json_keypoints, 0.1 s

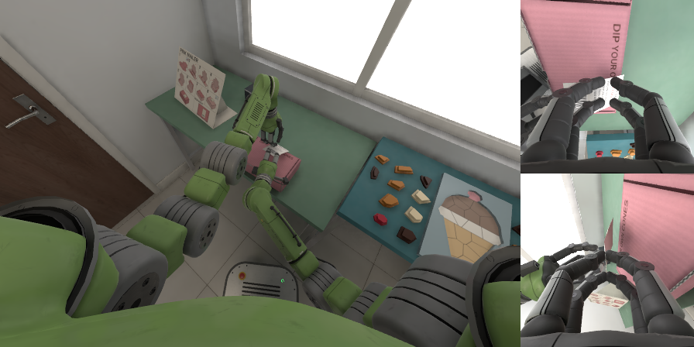R 574 7 948, 95 -15 -29, -26 16 -95, 0, tips 18 -8 146, 18 4 147, -18 3 145, -18 -6 145. L 656 8 955, 0 -16 -99, 87 -48 8, 6, tips 18 11 146, 18 -11 146, -18 -11 146, -18 11 146. Base. Head 6 58. Camera 102 7 1560, 53 6 -85, 11 -99 0
{"right": {"points": [460.5, 24.3, 982.5, 576.7, 5.2, 957.5, 571.4, 8.3, 938.5], "thumb": [18.4, -7.7, 146.3], "index": [18.4, 3.6, 146.5], "middle": [-18.4, 2.7, 145.5], "ring": [-18.4, -5.6, 145.5]}, "left": {"points": [655.6, 27.0, 1073.3, 667.3, 1.3, 955.9, 644.4, 14.0, 953.8], "thumb": [18.4, 11.4, 146.3], "index": [18.4, -10.9, 146.1], "middle": [-18.4, -10.6, 146.1], "ring": [-18.4, 11.3, 146.2]}, "base": [0.0, 0.0, 0.000], "head": [0.106, 1.011]}

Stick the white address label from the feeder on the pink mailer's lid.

{"right": {"points": [460.8, 23.7, 982.3, 577.1, 4.6, 957.4, 571.7, 7.7, 938.2], "thumb": [18.3, 2.7, 141.2], "index": [18.4, -13.8, 137.6], "middle": [-18.4, -11.8, 137.8], "ring": [-18.4, 8.9, 138.3]}, "left": {"points": [651.4, 8.8, 1076.4, 663.4, -17.3, 959.1, 640.1, -4.4, 956.9], "thumb": [18.4, 10.9, 146.3], "index": [18.4, -11.2, 146.2], "middle": [-18.4, -11.2, 146.1], "ring": [-18.4, 11.5, 146.2]}}
